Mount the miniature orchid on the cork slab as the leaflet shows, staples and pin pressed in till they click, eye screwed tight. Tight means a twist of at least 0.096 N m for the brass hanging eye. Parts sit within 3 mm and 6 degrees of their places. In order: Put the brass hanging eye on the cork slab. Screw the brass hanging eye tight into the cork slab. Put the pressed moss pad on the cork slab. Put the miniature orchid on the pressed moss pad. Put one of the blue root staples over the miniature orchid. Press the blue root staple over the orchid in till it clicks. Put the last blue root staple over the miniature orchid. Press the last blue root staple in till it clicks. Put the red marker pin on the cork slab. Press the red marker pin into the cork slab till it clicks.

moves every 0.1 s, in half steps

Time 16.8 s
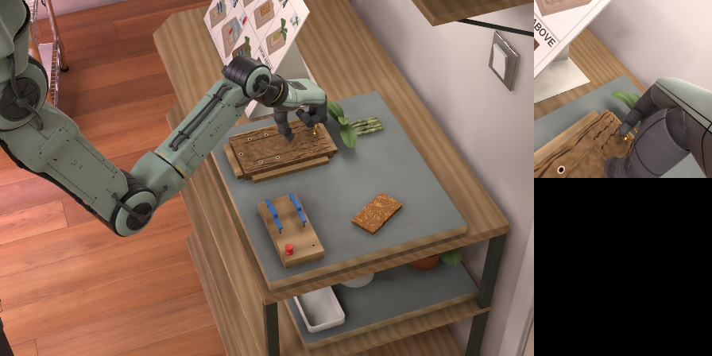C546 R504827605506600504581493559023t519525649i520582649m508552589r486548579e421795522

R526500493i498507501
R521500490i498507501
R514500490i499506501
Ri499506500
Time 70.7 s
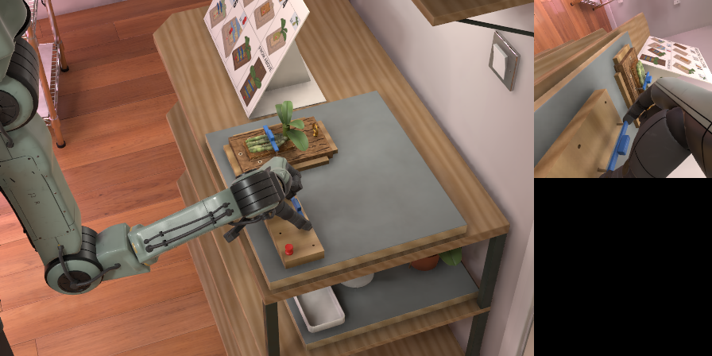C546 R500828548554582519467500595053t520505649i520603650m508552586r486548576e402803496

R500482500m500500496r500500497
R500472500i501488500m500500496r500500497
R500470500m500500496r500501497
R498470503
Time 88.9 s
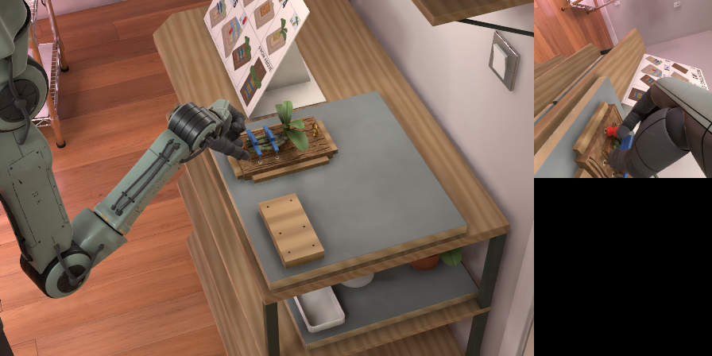C546 R471823586555582518469500595009t519536649i521576650m508552589r487549580e394803494

R499506502
R500508500
R498512499
R498514499
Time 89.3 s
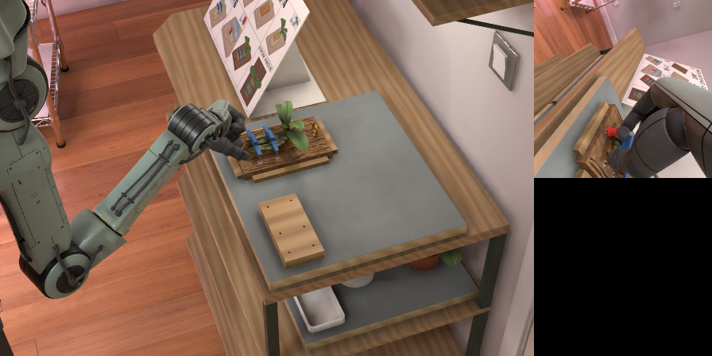C546 R471824587555581518469500595008t519536649i521575650m508552589r487549580e394803494

R500516500
R500518500
R500518500i499502501
hold
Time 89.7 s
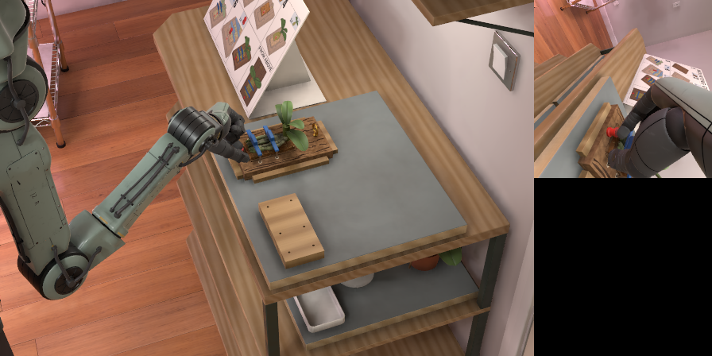C546 R471825587555581518469499595008t519536649i521575650m508552589r487549580e393803494

R501510498
Ri499503501
hold
R502508501t500499500i499504501
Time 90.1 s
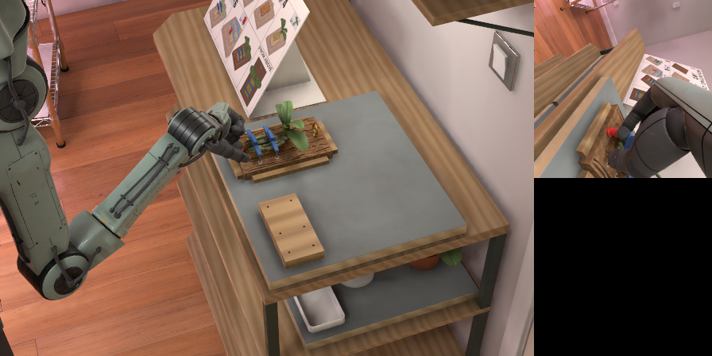C546 R471825587555581519469499595009t519536649i521575650m508552589r487549580e393803494

R502498501t500495500i499508500
R502486501t500492500i498513500
R502476501t500489500i498514499
R501470498502504501500t500489500i499510500
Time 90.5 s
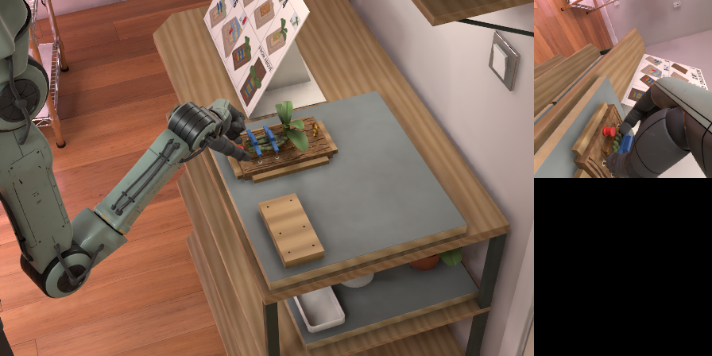C546 R471822587555582518469500595022t519529649i519587650m508553590r487549580e394803495

R502462497506510502500t500488500i500508500
R507454497511516502500t500488500i500508500
R512440496516524505500t500488500i500509500
R516430494522530507500
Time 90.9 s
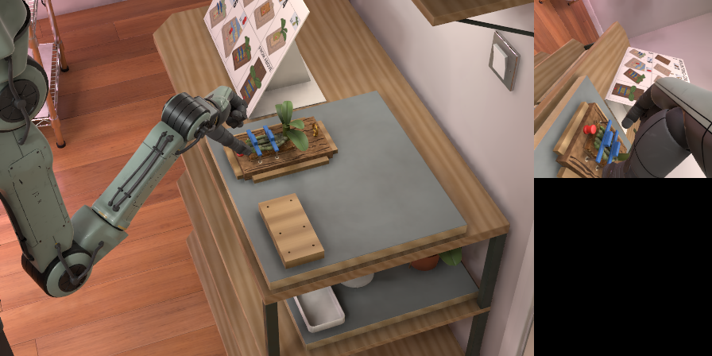C546 R473812586555582517481492598041t519515649i519598650m508553590r487549580e395803495

R517430492522530507500
R517438492518528505500
R515452496514520504500
R509468497508512503500
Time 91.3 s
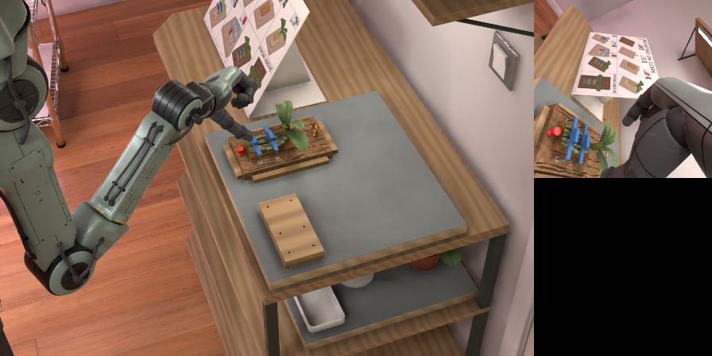C546 R476798584554582518502477597047t519511649i519601650m508553590r487549580e396803496

R507484497503506499500
hold
hold
hold
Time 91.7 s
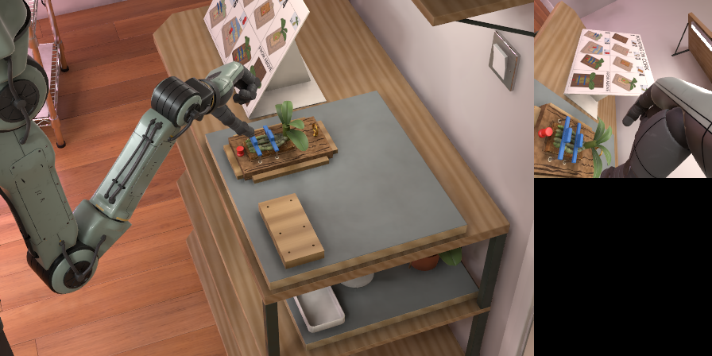C546 R477796584555582518504476597047t519511649i519601650m508553590r487549580e396803497

hold
hold
hold
hold
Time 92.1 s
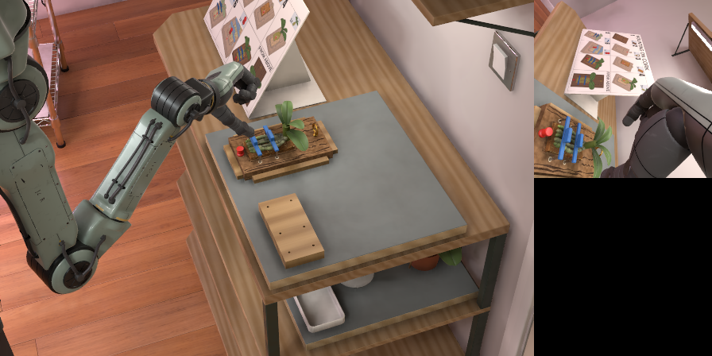C546 R477796584555582518504476597047t519511649i519601650m508553590r487549580e396803497

hold
hold
hold
hold
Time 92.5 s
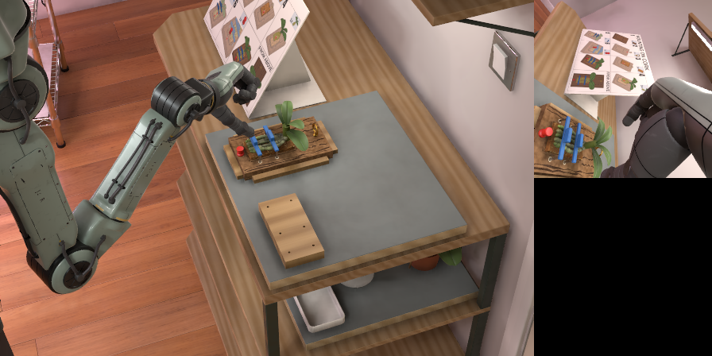C546 R477796584555582518504476597047t519511649i519601650m508553590r487549580e396803497

done
